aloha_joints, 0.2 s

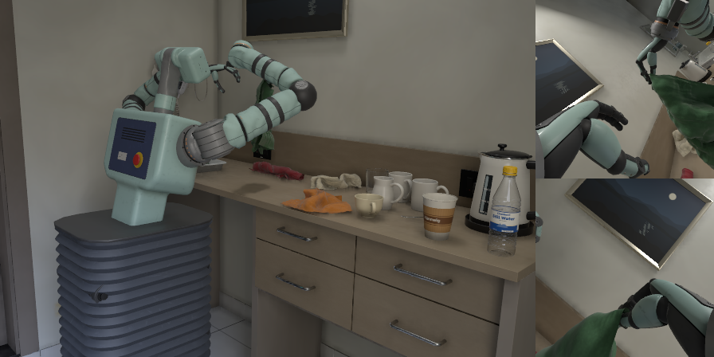R joints 120 52 -47 112 93 -122 119, 524 -33 1242, 56 17 -81, 82 0 57, 0, tips 12 34 106, 17 41 105, 5 40 107. L joints 88 84 -22 115 117 -67 38, 495 158 1221, 40 -41 -82, -57 59 -57, 57, tips 13 -4 105, 17 -74 105, 3 -74 105. Torso joints 152. Base. Camera -797 -1386 1259, 68 70 -20, 72 -70 2
[1.528, 1.459, -0.378, 2.001, 2.042, -1.169, 0.658, 0.71, 0.013, -0.004, 0.105, 0.017, -0.074, 0.105, 0.003, -0.074, 0.105, 2.087, 0.899, -0.819, 1.955, 1.630, -2.121, 2.083, 0.00, 0.012, 0.034, 0.106, 0.017, 0.041, 0.105, 0.005, 0.040, 0.107, 0.152, 0.000, 0.000, 0.000]

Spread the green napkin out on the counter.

[1.528, 1.459, -0.378, 2.001, 2.042, -1.169, 0.659, 0.70, 0.013, -0.005, 0.104, 0.018, -0.073, 0.106, 0.003, -0.074, 0.105, 2.087, 0.899, -0.819, 1.955, 1.630, -2.121, 2.082, 0.00, 0.014, 0.056, 0.098, 0.017, 0.029, 0.100, 0.004, 0.033, 0.102, 0.152, 0.000, 0.000, 0.000]
